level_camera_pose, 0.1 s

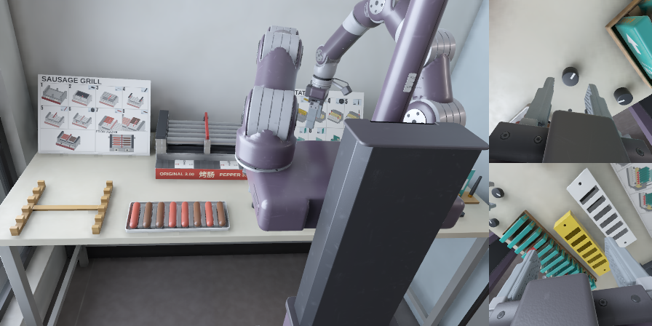R 296 510 1132, 0 100 0, 39 0 92, 94. L 123 729 971, 0 100 0, 69 0 -73, 46. Base. Camera 1610, 6 53 84, 99 -10 0
R574628533500600500539500592094 L531682493500600500569500427046 B500500500

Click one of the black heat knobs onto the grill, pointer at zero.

L531689493500600501569500427046
